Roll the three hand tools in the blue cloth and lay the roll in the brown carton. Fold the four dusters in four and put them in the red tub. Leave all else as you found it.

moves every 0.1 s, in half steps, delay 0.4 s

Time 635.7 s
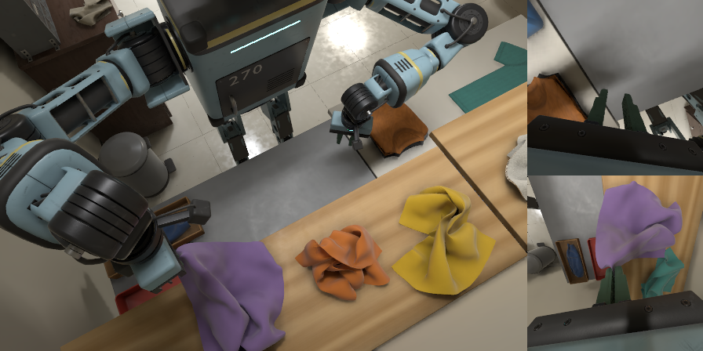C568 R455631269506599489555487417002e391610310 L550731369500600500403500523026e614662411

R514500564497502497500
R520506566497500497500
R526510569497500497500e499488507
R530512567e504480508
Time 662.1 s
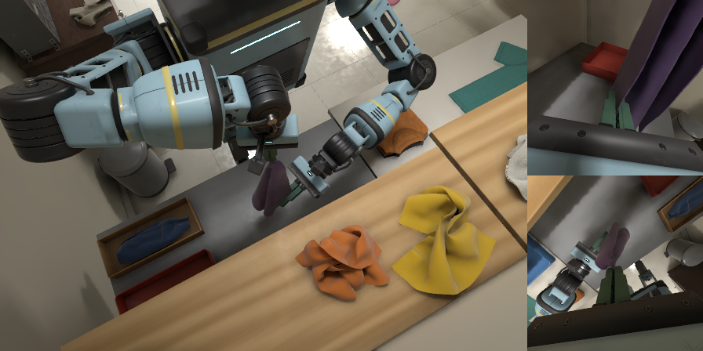C568 R493659326500600501400500497002e418592312 L498712315425537445441500580002e593691400

R498504499501474498500 L521496512504502493500
R500506497501476498500 L518496513504504493500
R498504496500476497500 L518494513505504494500
R498504496500474497500 L518494513505502494500
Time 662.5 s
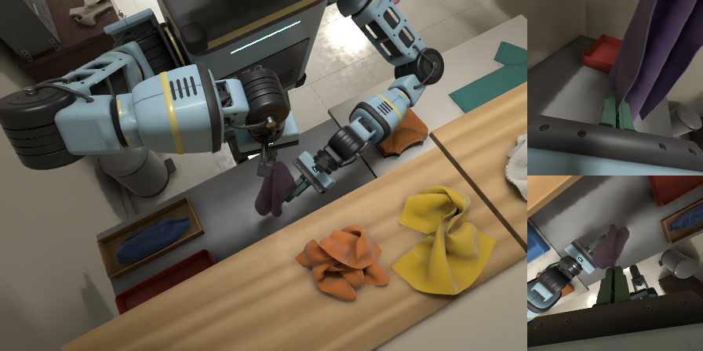C568 R493660325501600501402501480002e417595311 L501712318427543447442500581002e597687401

R498506499501474498500e498508496 L517494514505502494500
R498506499500476500500 L518494513506502492500
R497504497498476499500 L518494513506502490500
R497506497500476497500 L520492514506502490500
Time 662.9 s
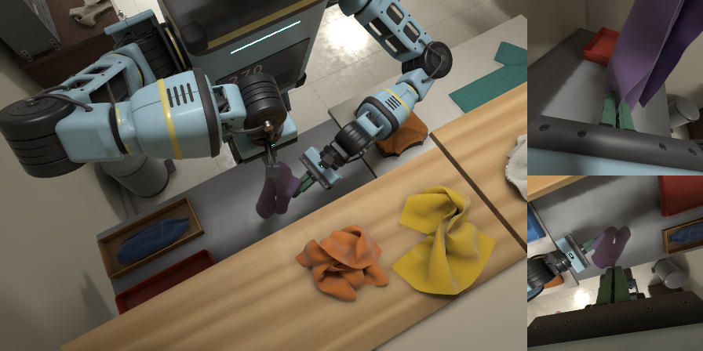C568 R493661325502600502409503460002e416598309 L506711321428549450443500582002e600683402

R497508497500476497500 L520492514506502490500
R497508497500474497500 L520490514507504488500
R498508496500476497500 L520488514507504488500
R497510495500476497500 L520486514507502488500
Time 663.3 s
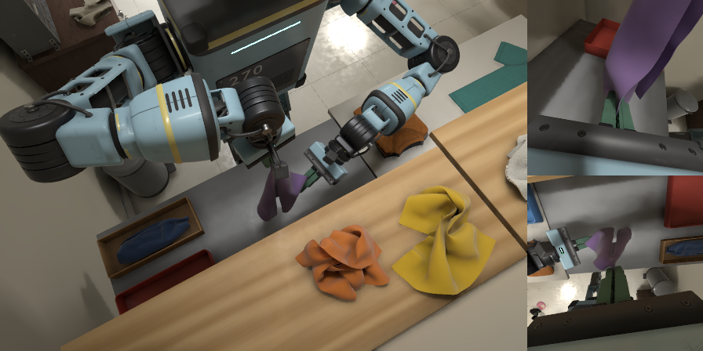C568 R492662324503600502418504443002e415599308 L510709324431556453444501583002e603679403

R495512496500476497500 L520486514507502488500
R496512499500476497500e491508498 L520484514508502491500
R497512497500474497500 L520484514508502491500
R497512497498474496500 L518482513507504488500
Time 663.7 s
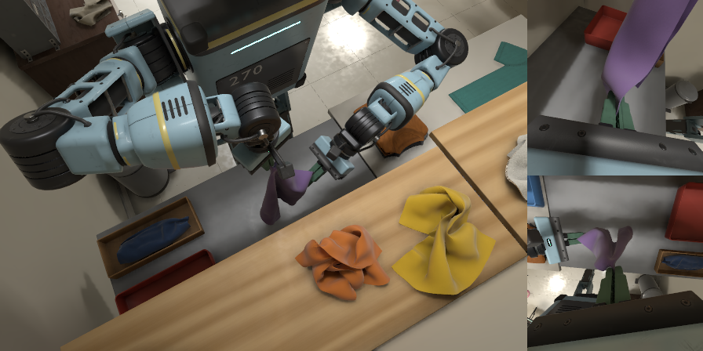C568 R492664323505600503430505429002e414603306 L515707327435564458446501584002e606674403

R495516496500476497500 L518484513507504488500
R495512496500476497500 L518482513506502490500
R495512496500476497500 L518484513506502490500
R495514496500476497500 L518484513507502488500
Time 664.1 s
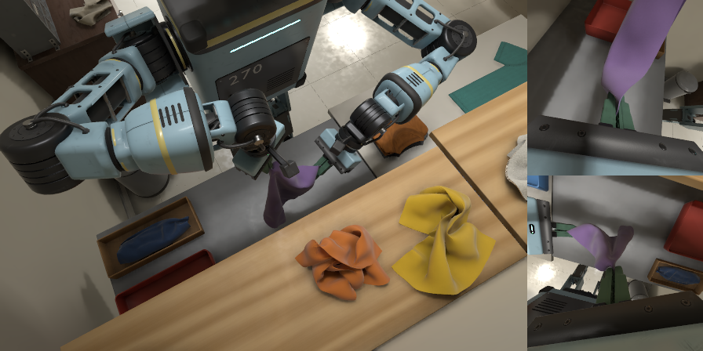C568 R491667323507600504445507416002e412605305 L519703330440571463447500585002e608668403

R495514496500476497500 L517484511507502488500
R497514497498476496500 L517484511507504488500
R497514497498476496500 L517486511507504488500
R498514496498476496500 L515486510507502488500
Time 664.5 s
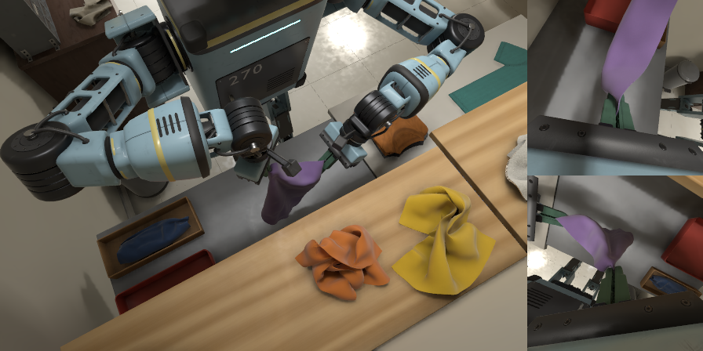C568 R490669322508600505460508409002e410609304 L523700333445577467449501586002e610663403

R498516496498476496500e494510498 L515486510507502488500
R497516497498474496500e493508499 L515486510505502488500
R497514497497476495500 L514488509505502488500
R498514496497476495500 L514486509507502488500
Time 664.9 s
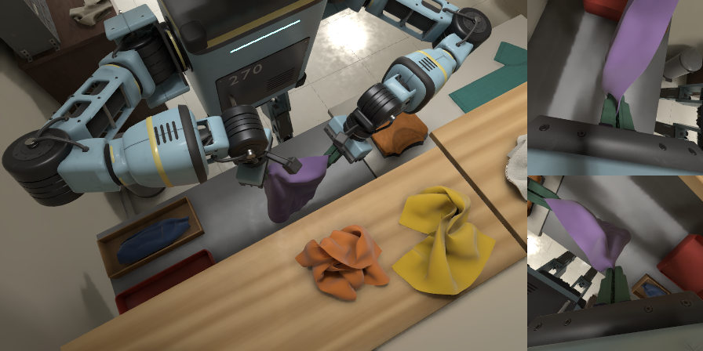C568 R489673321510599506480508402002e408613303 L527696336453584473451500587002e611658401

R497520497498476496500 L514488509507502488500
R498518496498476496500 L514488509507502488500
R498516496498476496500 L514486509507502488500
R498518496500476494500 L514486509507502488500
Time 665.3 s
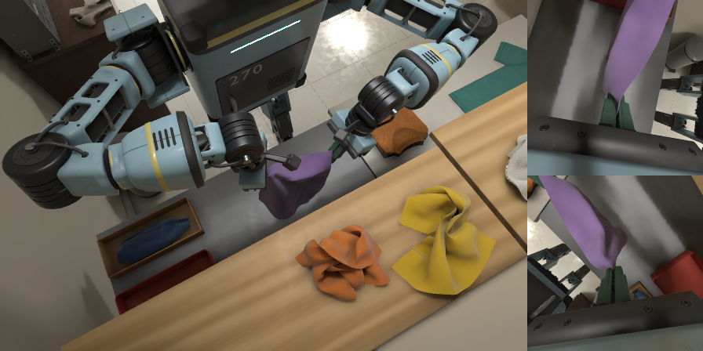C568 R489676320513599506499506400002e406615303 L530693338460589477452501588002e611653400

R497518497498476493500 L514486509505502488500
R497518497497476495500 L512488507505502488500
R498518496498476496500 L511488509507502488500
R498520496498476496500 L512488507507502488500
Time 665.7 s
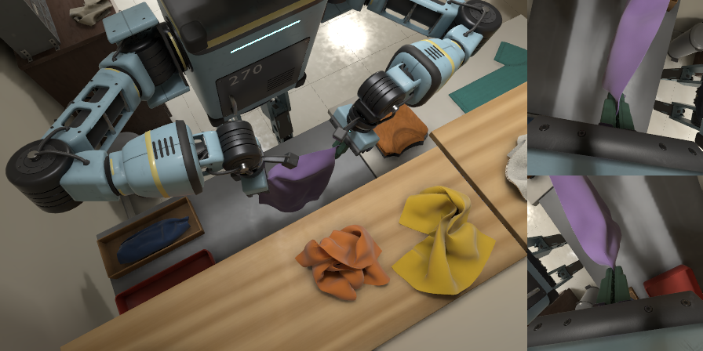C568 R488680320515599507518505402002e405619302 L533690340468593483453500588002e610649397

R498520496498476496500 L512488507506502487500e496474489
R498514499498482496500e497504500 L508492506
L503496503503500497500
R500500500
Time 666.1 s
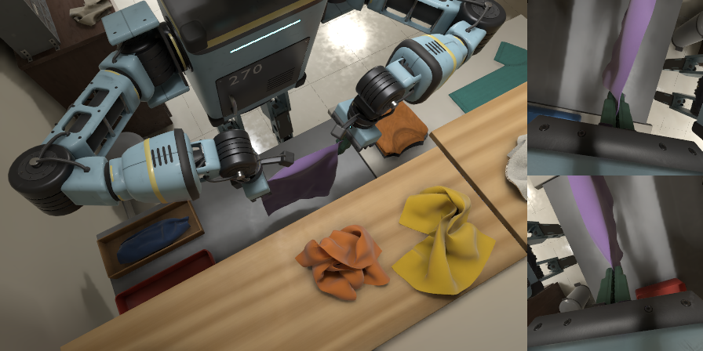C568 R488684319517598509536502407002e402623302 L536687342477597488454500589002e609645395

hold
hold
hold
hold
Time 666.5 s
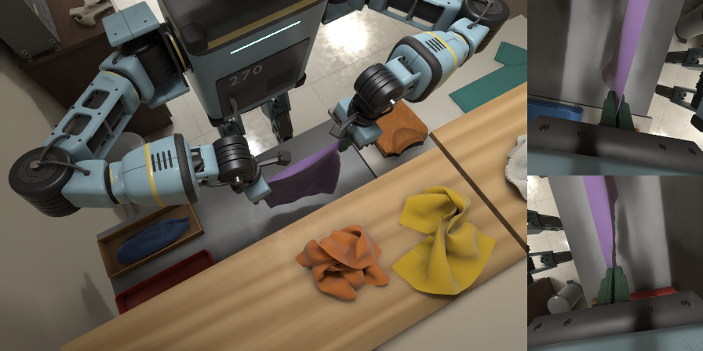C568 R488687319519598510545500411002e401625302 L537686343482598491455500589002e609642394

hold
hold
hold
hold
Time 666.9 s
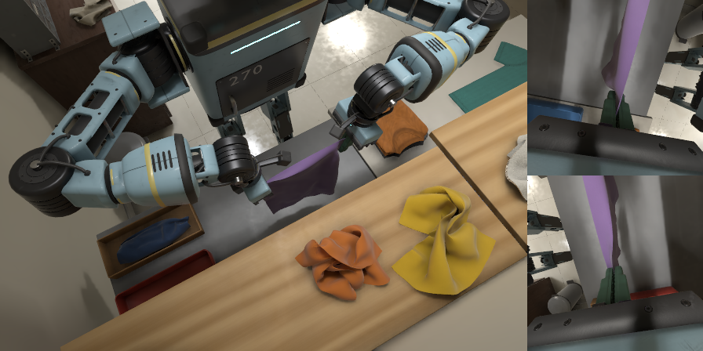C568 R488687318518598510545501411002e401625302 L537686343482598491455500589002e609642394

hold
hold
hold
hold
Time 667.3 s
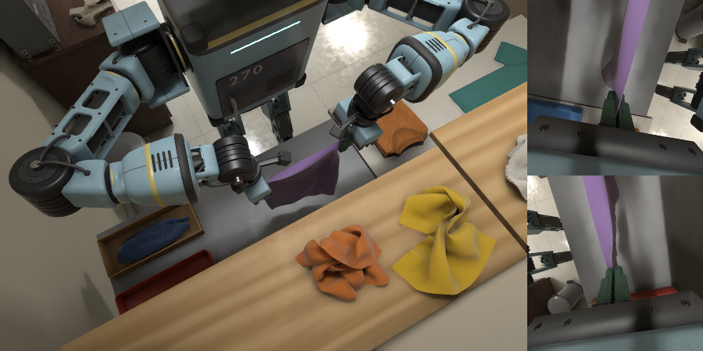C568 R488687318518598510545501411002e401625302 L537686343482598491455500589002e609642394

hold
hold
hold
hold
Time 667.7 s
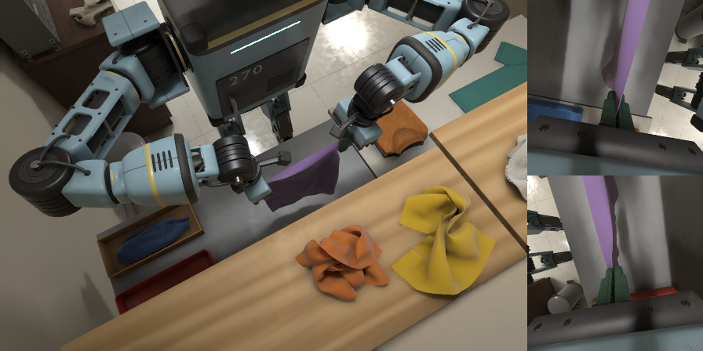C568 R488687319518598510545501411002e401625302 L537686343482598491455500589002e609642394

hold
hold
R495500509500500506500 L495500509504500498500
R491498516502500510500 L491500516508500494500
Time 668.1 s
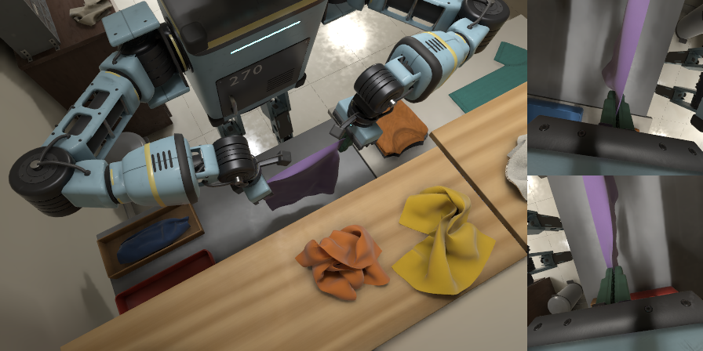C568 R488687319518598510545501411002e401625302 L537686343482598491455500589002e609642394

R490498521502498510500 L489500519509502492500
R490498521502498510500 L488502521511502493500
R488500521502500510500 L489502522512500492500
R489500522502500510500 L489502522512500492500
R489500522502500510500 L488502521511502493500
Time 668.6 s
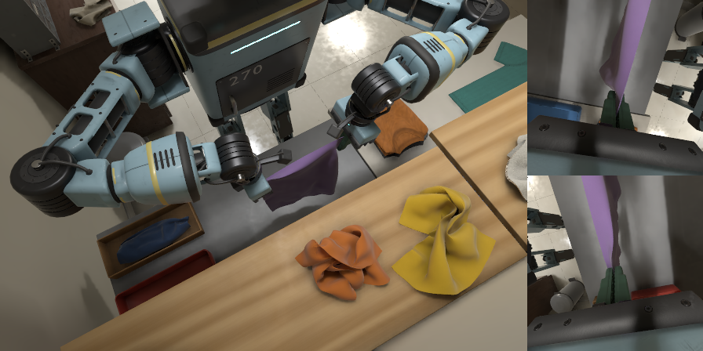C568 R487687320515598511545503411002e403624301 L536686344484598493455499589002e608641392

R489500522502498510500 L486500522511502493500
R489500522504498508500 L488502524511502493500
R489502522502500510500 L488504524511500493500
R488504524504500511500 L488504524512502495500
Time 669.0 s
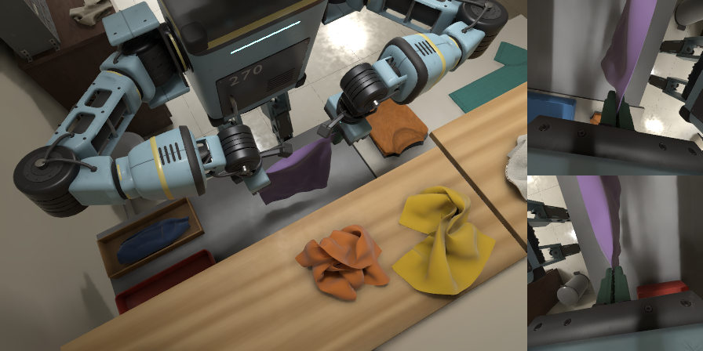C568 R484687325508599512545507411002e405623301 L534686349490599502455494589002e605640388

R488504524504498511500 L488504524512502495500
R488504524502498510500e518490500 L488504524511502493500
R488506524502498510500 L489504522511502493500
R493504515 L493502515
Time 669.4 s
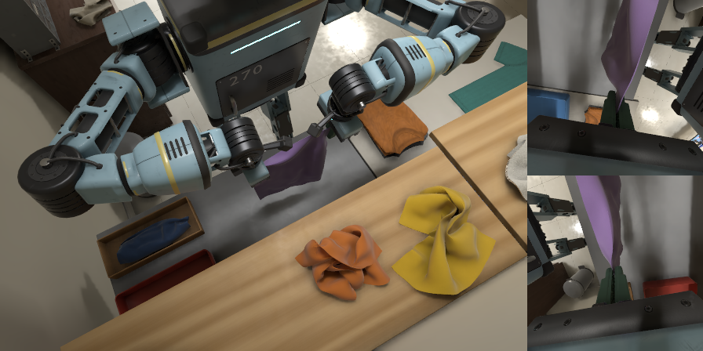C568 R482687330500599514545512411002e408622300 L531687354495599510455489589002e602639384

hold
hold
hold
hold
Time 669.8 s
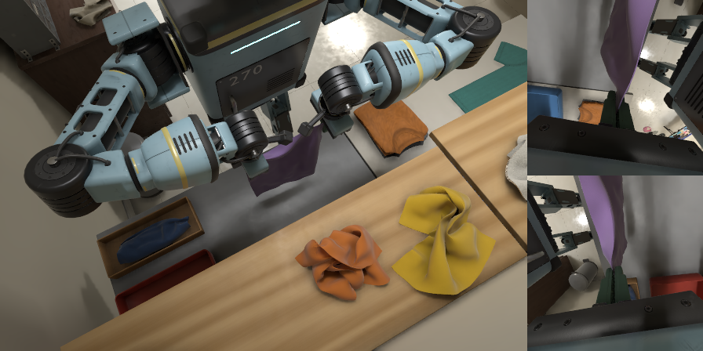C568 R479688335493598516545517412002e412620300 L528688359500598518456483588002e599639381

hold
hold
hold
hold
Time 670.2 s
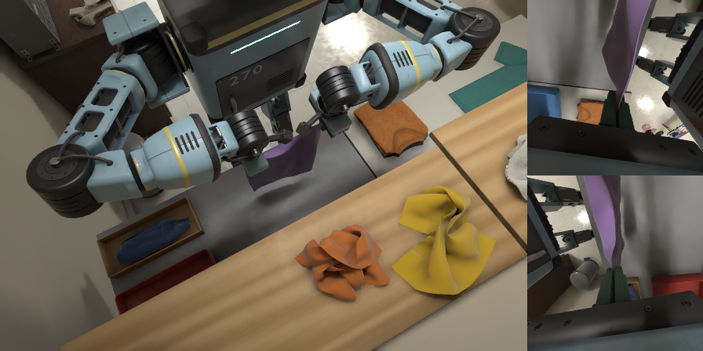C568 R479688336492598516545518412002e412620300 L528688360500598519456483588002e599639380

hold
hold
hold
hold
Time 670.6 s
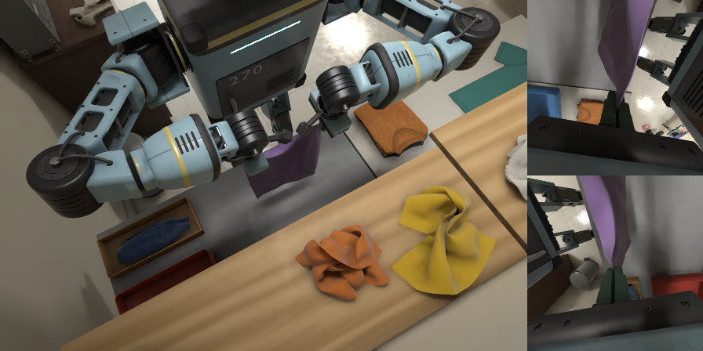C568 R479688336492598516545518412002e412620300 L528688360500598519456483588002e599639381

hold
hold
hold
hold
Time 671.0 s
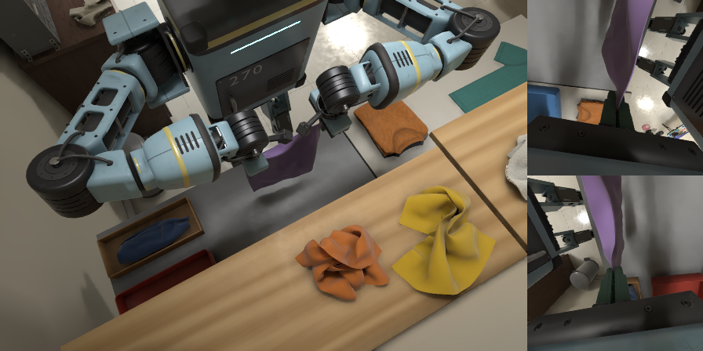C568 R479688336492598516545518412002e412620300 L528688360500598519456483588002e599639381

hold
hold
hold
hold
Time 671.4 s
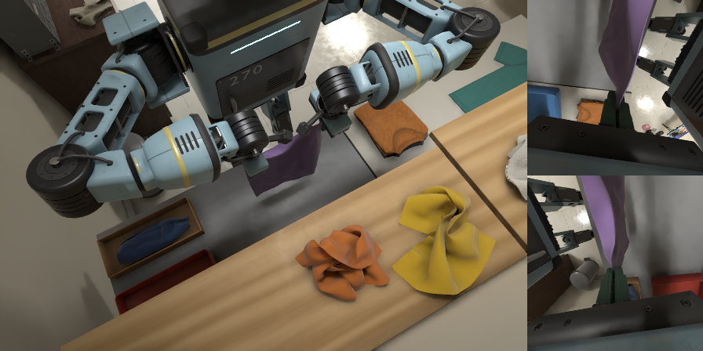C568 R479688336492598516545518412002e412620300 L528688360500598519456483588002e599639381

hold
R501510498 L501512498498500499500
R503522497498500499500 L502522494
R504528493496500499500 L504526493496500499500
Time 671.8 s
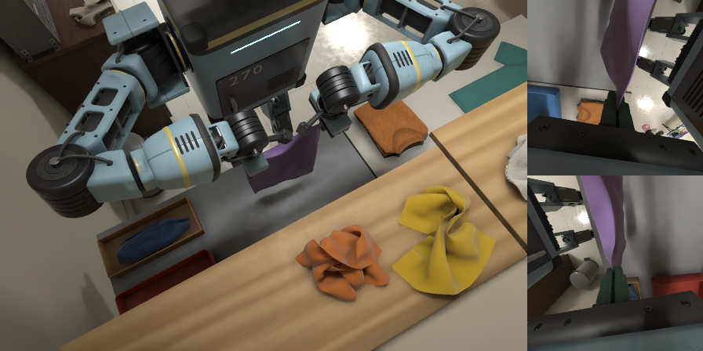C568 R479688336492598516545518412002e412620300 L528688360500598519456483588002e599639381

R505524491496500499500 L503524490
R505522491497500497500 L505524491496500499500e500504500
R505524488495500496500 L506524490497500497500
R506522487494500498500 L506522487495500496500
